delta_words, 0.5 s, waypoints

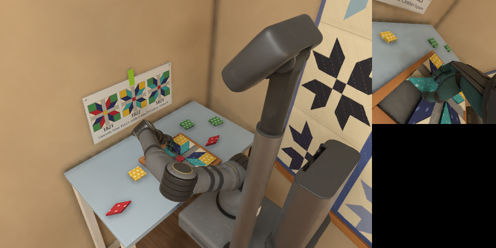R -81 825 842, 0 100 0, 66 0 75, 35, tips 13 15 105, 18 62 105, 3 63 105. Base. Camera 1691, 1 63 78, 100 -1 0

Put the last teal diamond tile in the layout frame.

R right 2 down 3 away 1 tipaway 0 close 15t500509498i500494499m500496499 B500500500
